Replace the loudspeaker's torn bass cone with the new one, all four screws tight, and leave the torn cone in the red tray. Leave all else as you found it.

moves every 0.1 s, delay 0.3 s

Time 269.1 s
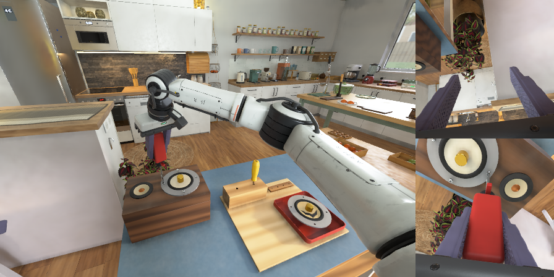C527 R454577374474593528427500432041e540532330 L388575300480564574404500474080e376528179

hold
hold
hold
hold
hold
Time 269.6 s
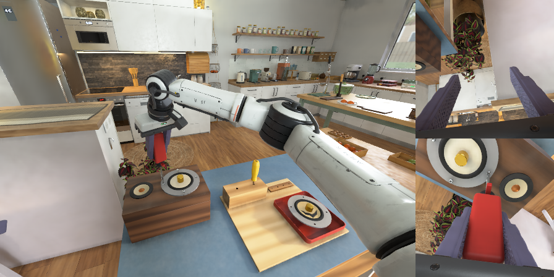C527 R454578374474593528427500432041e540532330 L388575300480564574404500474080e376528179

hold
hold
hold
hold
hold
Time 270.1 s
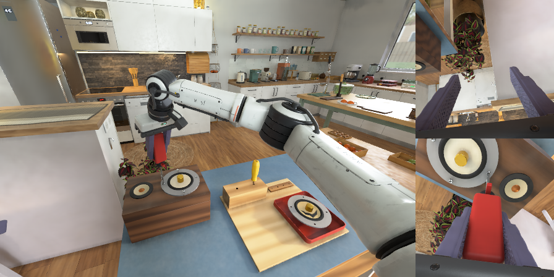C527 R454578374474593528427500432041e540532330 L388575300480564574404500474080e376528179

hold
hold
hold
hold
hold
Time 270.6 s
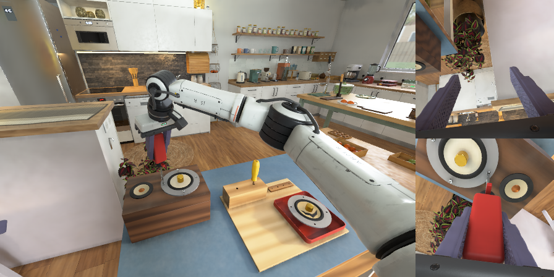C527 R454578374474593528427500432041e540532330 L388575300480564574404500474080e376528179

hold
hold
hold
hold
R499504500500500500500
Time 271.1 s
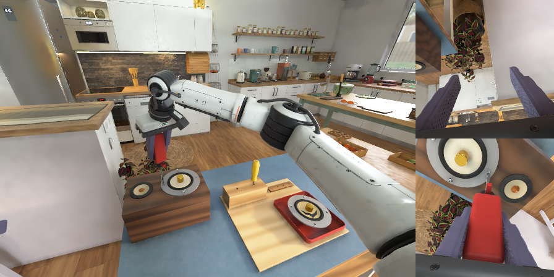C527 R454578374473593527429500430041e541532330 L388575300480564574404500474080e376528179

R499500500500497500500
R499492500
R502484499
R513480493500501500500
R527486487
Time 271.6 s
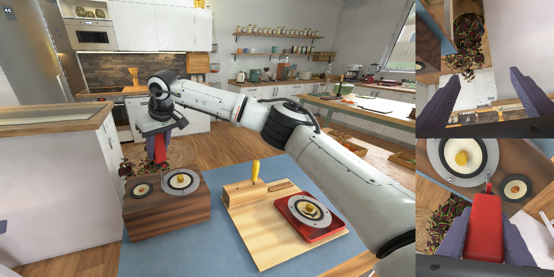C527 R455578374473593526430500428041e541532329 L388575300480564574404500474080e377528179

R539493483500502500500e543496503
R545498480499503500500e548498501
R536501482499503500500
R522502488
R510502494
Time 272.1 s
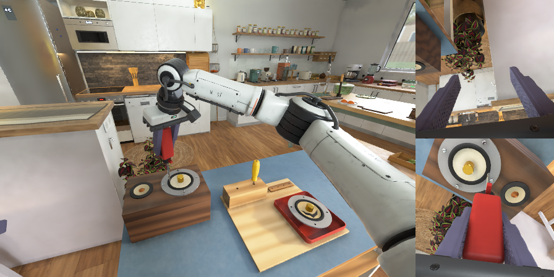C527 R467571368474592528428500430041e558529330 L388575300480564574404500474080e377528179

hold
hold
hold
R500505500
R500511500
